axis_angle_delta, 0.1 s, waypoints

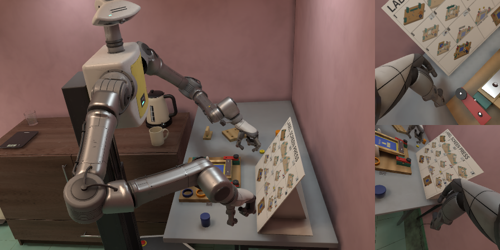R 465 -441 151, 0 0 -100, 74 67 0, 17, tips 16 27 122, 17 75 123, 7 47 80, -11 43 71. L 558 88 77, -7 -1 -100, -93 37 6, 23, tips 15 -24 122, 17 -78 124, 7 -47 80, -11 -44 71. Base. Camera 399 -1259 922, -7 89 -45, 99 3 -11

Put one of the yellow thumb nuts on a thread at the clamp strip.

right position: 0.0 -0.1 0.0; rotation: 0.09 0.00 1.00 0.9; thumb: 0.1 0.1 0.0; index: 0.0 0.0 0.0; middle: 0.0 0.0 0.0; ring: 0.0 0.0 0.0
left position: 6.8 8.1 -3.6; rotation: 0.00 -0.21 -0.98 14.0; gripper: 2.3; thumb: 0.0 0.0 0.0; index: 0.1 0.1 0.0; middle: 0.0 0.0 0.0; ring: 0.0 0.0 0.0
base: 0.0 0.0 0.0
